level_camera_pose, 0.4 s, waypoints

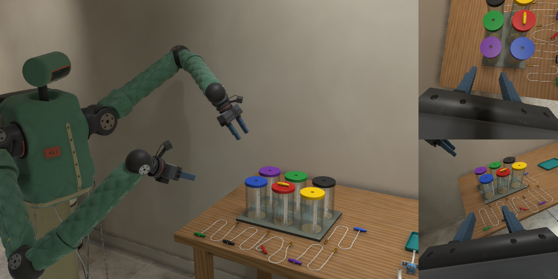R -107 635 1564, 67 47 58, 67 -4 -74, 57. L 117 615 1960, 51 85 -15, -61 24 -75, 49. Camera 922, -1 31 95, 100 4 0
R473659641567547558567496426057 L529654740551585485439524425049

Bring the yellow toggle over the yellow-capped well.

R511666649580537547552496415045 L549665708543589481444509417045
